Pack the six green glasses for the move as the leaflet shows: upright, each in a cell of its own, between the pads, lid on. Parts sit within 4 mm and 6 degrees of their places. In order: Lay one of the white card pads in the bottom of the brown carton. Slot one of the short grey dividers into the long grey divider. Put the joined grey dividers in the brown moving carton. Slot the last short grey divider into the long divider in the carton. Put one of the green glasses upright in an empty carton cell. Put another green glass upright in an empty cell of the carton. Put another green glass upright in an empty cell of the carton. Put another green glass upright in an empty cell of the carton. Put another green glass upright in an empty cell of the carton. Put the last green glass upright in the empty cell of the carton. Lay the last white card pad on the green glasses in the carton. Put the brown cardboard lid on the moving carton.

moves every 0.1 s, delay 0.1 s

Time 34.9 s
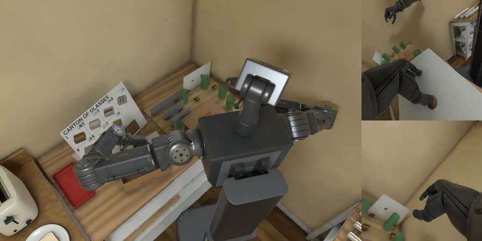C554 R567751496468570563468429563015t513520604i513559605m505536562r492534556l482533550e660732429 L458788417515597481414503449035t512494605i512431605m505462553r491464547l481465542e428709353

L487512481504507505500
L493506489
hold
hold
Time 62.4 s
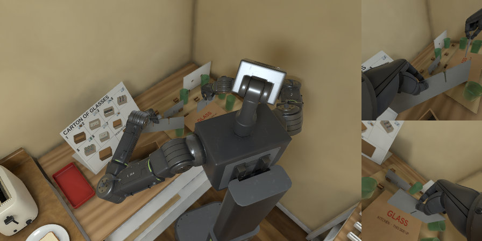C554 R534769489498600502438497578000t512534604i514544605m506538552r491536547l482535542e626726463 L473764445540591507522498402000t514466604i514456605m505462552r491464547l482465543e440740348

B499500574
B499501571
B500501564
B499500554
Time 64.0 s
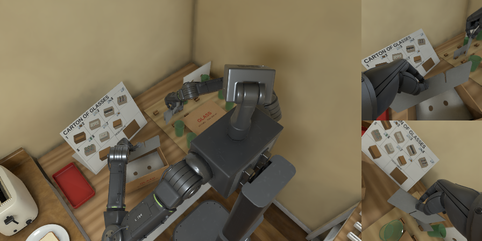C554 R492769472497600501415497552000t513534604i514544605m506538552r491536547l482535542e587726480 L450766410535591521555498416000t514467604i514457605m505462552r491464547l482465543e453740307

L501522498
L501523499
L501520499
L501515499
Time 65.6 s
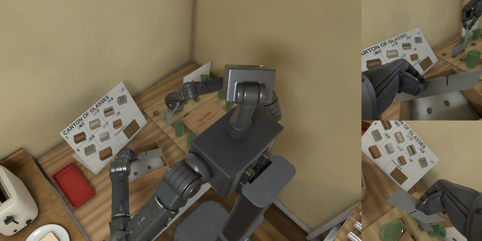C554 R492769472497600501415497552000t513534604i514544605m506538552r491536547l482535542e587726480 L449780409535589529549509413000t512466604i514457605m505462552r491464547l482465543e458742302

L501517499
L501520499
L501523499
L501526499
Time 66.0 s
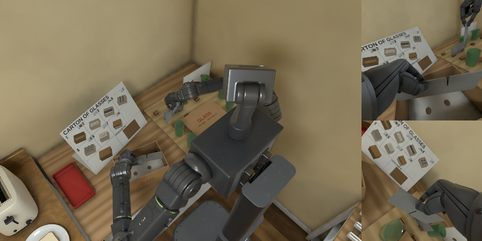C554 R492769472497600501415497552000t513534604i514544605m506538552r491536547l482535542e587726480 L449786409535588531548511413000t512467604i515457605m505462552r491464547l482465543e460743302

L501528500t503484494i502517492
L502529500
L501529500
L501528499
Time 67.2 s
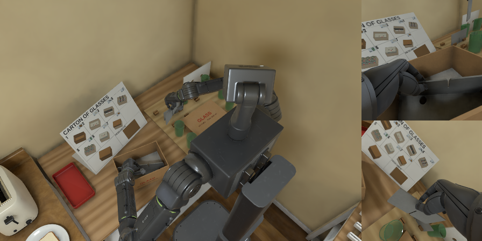C554 R492769472497600501415497552000t513534604i514544605m506538552r491536547l482535542e587726480 L449807409535588531548511413000t512467604i515457605m505462552r491464547l482465543e464750306

hold
hold
hold
hold
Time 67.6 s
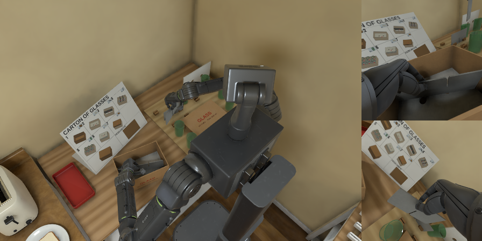C554 R492769472497600501415497552000t513534604i514544605m506538552r491536547l482535542e587726480 L449807409535589531548511413000t512467604i514457605m505462552r491464547l482465543e464750306

L501497500
L501494500
L501490499
L501487499
L501483499t506484493
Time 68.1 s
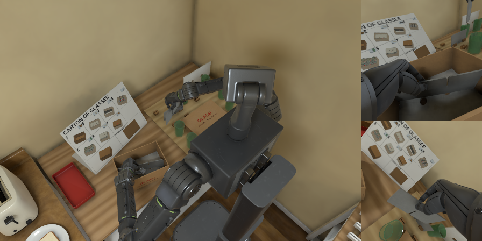C554 R492769472497600501415497552000t513534604i514544605m506538552r491536547l482535542e587726480 L450805409535589531548511413000t513467604i514457605m505462552r491464547l482465543e464749306

L501479500
L501478500
L501477500
L501477499
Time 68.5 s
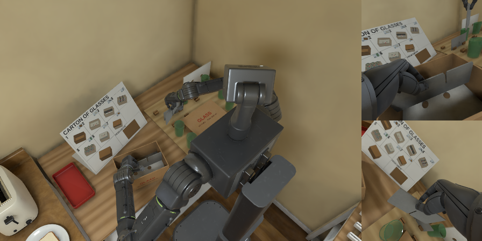C554 R492769472497600501415497552000t513534604i514544605m506538552r491536547l482535542e587726480 L449799409535589531548511413000t515467604i514457605m505462552r491464547l482465543e463748304

L501477499
L501476499t502484494
L501476500
L501476500500501500500
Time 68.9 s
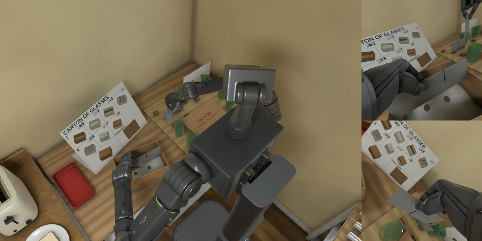C554 R492769472497600501415497552000t513534604i514544605m506538552r491536547l482535542e587726480 L450791409535589531548511413000t515467604i514457605m505462552r491464547l482465543e461745303

L501477500
L501477500
L501477499
L501479499
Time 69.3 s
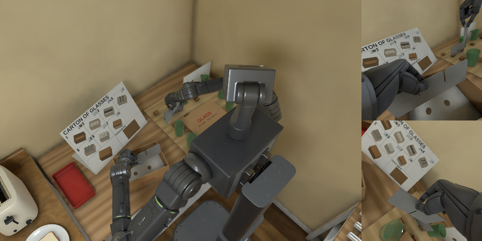C554 R492769472497600501415497552000t513534604i514544605m506538552r491536547l482535542e587726480 L449783409535589530548511413000t515467604i514457605m505462552r491464547l482465543e459743302

L502482499
L501486499
L501490500
L501494500
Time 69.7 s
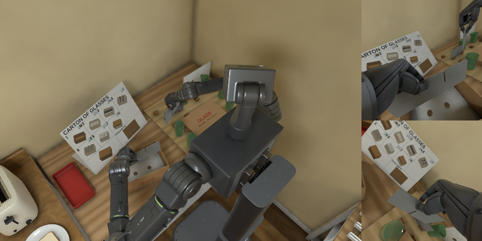C554 R492769472497600501415497552000t513534604i514544605m506538552r491536547l482535542e587726480 L449777409535589530548511413000t515467604i514457605m505462552r491464547l482465543e458740301

hold
Lt501484493i503517492
hold
hold
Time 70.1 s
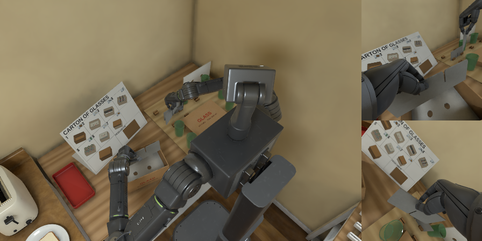C554 R492769472497600501415497552000t513534604i514544605m506538552r491536547l482535542e587726480 L449777409535589530548511413000t515467604i514457605m505462552r491464547l482465543e457740301

L501501499501501500500
L501504499502503501500
L501508500503506501500
L501510500504508502500
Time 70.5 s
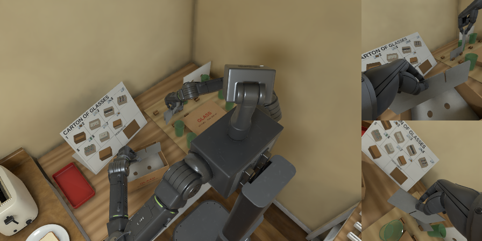C554 R492769472497600501415497552000t513534604i514544605m506538552r491536547l482535542e587726480 L449777409535588531547512412000t515466604i515456606m505462552r491464547l482465543e457740301

L501512500504508502500
L500513499503506502500
L500515499502503501500
L501517499
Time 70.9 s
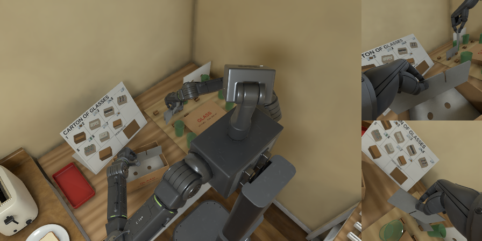C554 R492769472497600501415497552000t513534604i514544605m506538552r491536547l482535542e587726480 L449782409536588531538517409000t515466604i515456606m505462552r491464547l482465543e456739301

L501520499
L502523500
L502526500
L501528500
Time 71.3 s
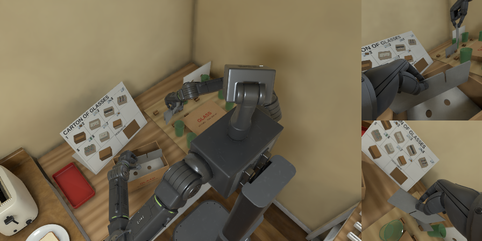C554 R492769472497600501415497552000t513534604i514544605m506538552r491536547l482535542e587726480 L449789409537587532538517409000t515466604i515456606m505462552r491464547l482465543e458741302

L501529499
L501529499
L501528499t500485493
L501526499
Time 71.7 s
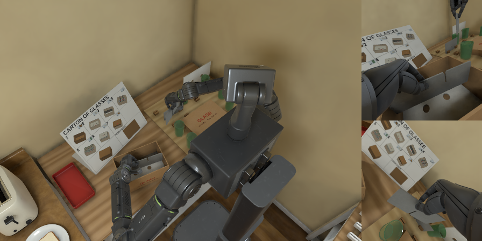C554 R492769472497600501415497552000t513534604i514544605m506538552r491536547l482535542e587726480 L450799409537587532538517409000t515466604i515456606m505462552r491464547l482465543e460745304

L501521499
L501516500
L501511500
L501507499
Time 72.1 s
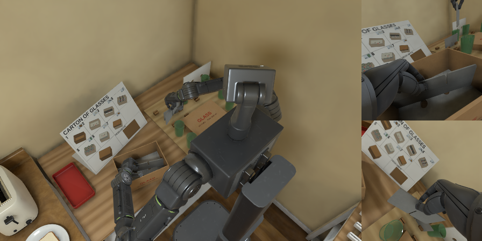C554 R492769472497600501415497552000t513534604i514544605m506538552r491536547l482535542e587726480 L449806409537587532538517409000t514467604i515457605m505462552r491464547l482465543e461748306

L501503499
hold
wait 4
L500500499
hold
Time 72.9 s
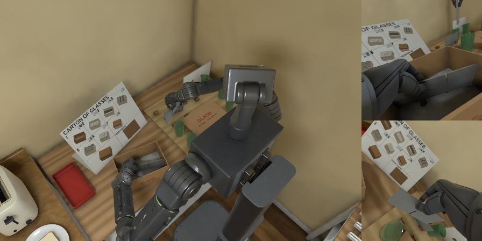C554 R492769472497600501415497552000t513534604i514544605m506538552r491536547l482535542e587726480 L449808409536588532538517409000t514467604i515457605m505462552r491464547l482465543e462749307

hold
hold
L501498500
L501496500
L501491500
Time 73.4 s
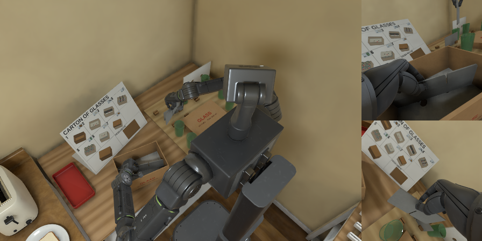C554 R492769472497600501415497552000t513534604i514544605m506538552r491536547l482535542e587726480 L449807409536588532538517409000t514467604i515457605m505462552r491464547l482465543e462748307

L501486499
L501482499t503485494i503517491
L501479499
L501477500
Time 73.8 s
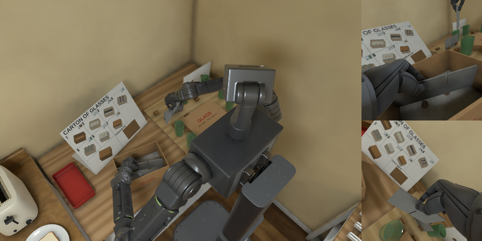C554 R492769472497600501415497552000t513534604i514544605m506538552r491536547l482535542e587726480 L449803409536588532538517409000t514467604i514457605m505462552r491464547l482465543e461747306

L501476500
L501477500
L501477500
L501477500
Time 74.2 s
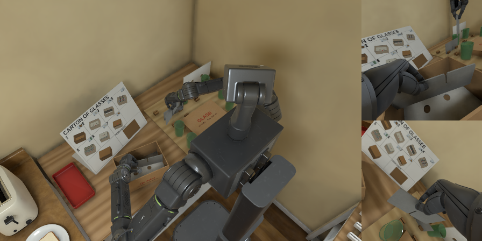C554 R492769472497600501415497552000t513534604i514544605m506538552r491536547l482535542e587726480 L449795409536588532538517409000t514467604i514457605m505462552r491464547l482465543e459744304

L502476499
L502476499
L501476499
L501477500
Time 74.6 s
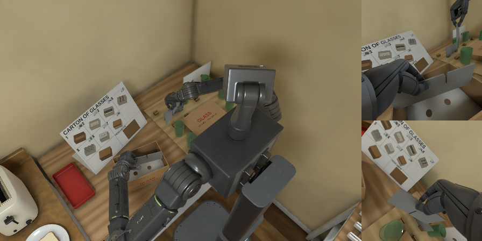C554 R492769472497600501415497552000t513534604i514544605m506538552r491536547l482535542e587726480 L449788409536588532538517409000t514467604i514457605m505462552r491464547l482465543e457741302

L501477500
L501479500
L502482499
L501486500
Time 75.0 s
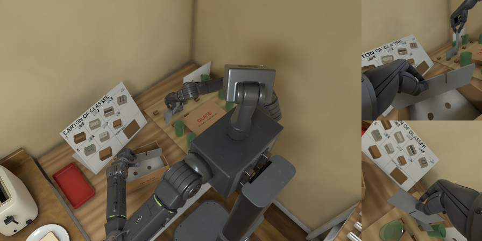C554 R492769472497600501415497552000t513534604i514544605m506538552r491536547l482535542e587726480 L449780409536588532538517409000t514467604i514457605m505462552r491464547l482465543e456738301

L501490499
L501494499
hold
hold
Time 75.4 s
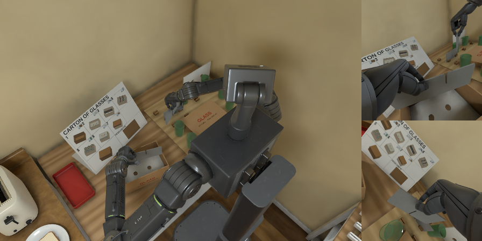C554 R492769472497600501415497552000t513534604i514544605m506538552r491536547l482535542e587726480 L449777409536588532538517409000t514467604i514457605m505462552r491464547l482465543e455736300

hold
L501501500500498499500t501484494i503516493
L502503500499495499500
L502506500497492498500
L502508500496489497500
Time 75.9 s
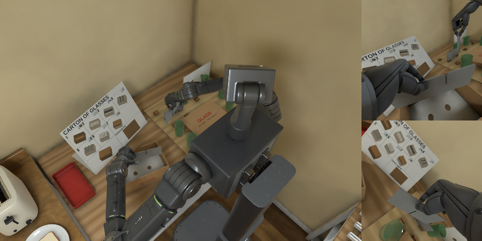C554 R492769472497600501415497552000t513534604i514544605m506538552r491536547l482535542e587726480 L449778409536587532541516410000t513466604i514456605m505462552r491464547l482465543e455737300

L502511501496490498500i503518492
L502513500497492498500
L502515500
L501517499499498500500
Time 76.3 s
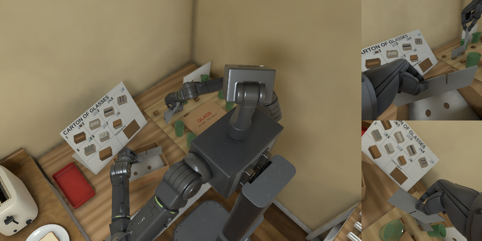C554 R492769472497600501415497552000t513534604i514544605m506538552r491536547l482535542e587726480 L450782409535588532550511414000t513467604i515457605m505462552r491464547l482465543e459742301

L501520500
L501523499
L501526500
L501528499
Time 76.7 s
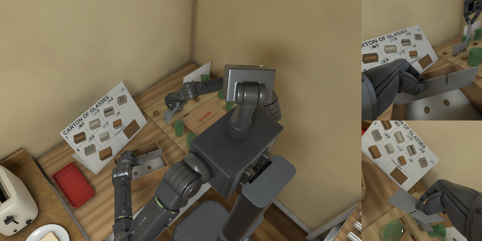C554 R492769472497600501415497552000t513534604i514544605m506538552r491536547l482535542e587726480 L450789409535588532551511415000t513467604i515457605m505462552r491464547l482465543e461744302

L501529500
L501529499
L501528499
L501526499
